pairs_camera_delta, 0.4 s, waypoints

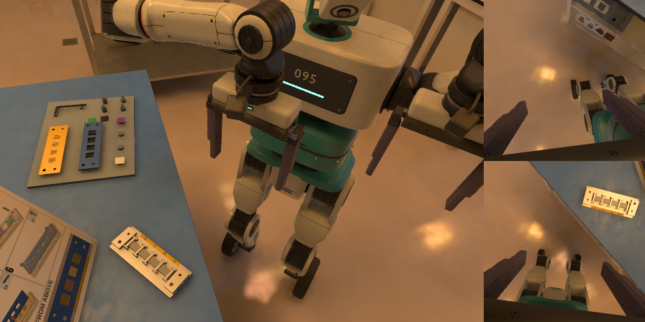R 10 8 603, -7 67 74, -86 -42 30, 128. L 297 40 575, -7 67 74, -86 -42 29, 128. Base. Camera 745, 7 -67 -74

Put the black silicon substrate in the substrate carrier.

R: position x=-8 y=-3 z=+7 rotation rx=-0.2 ry=+2.4 rz=+2.6 | L: position x=+0 y=+0 z=+0 | base forward=+0 left=+0 turn_left=+0.0
